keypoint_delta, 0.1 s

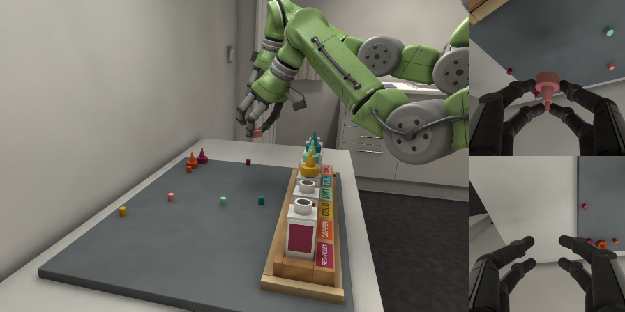R 78 149 1061, -21 97 14, -40 4 -91, 33, tips 18 -24 146, 18 24 146, -18 24 147, -18 -25 147. L 44 182 809, -40 86 31, -65 -3 -76, 29, tips 18 23 146, 18 -22 146, -18 -9 142, -18 10 142. Base. Camera 355, 0 31 95, 100 -2 0

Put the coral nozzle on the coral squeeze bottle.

R500500500498500496502500504t500500500i500500500m500500500r500500500 L558482511524507519509505491t500491497i500513496m500500500r500500500 B500500500
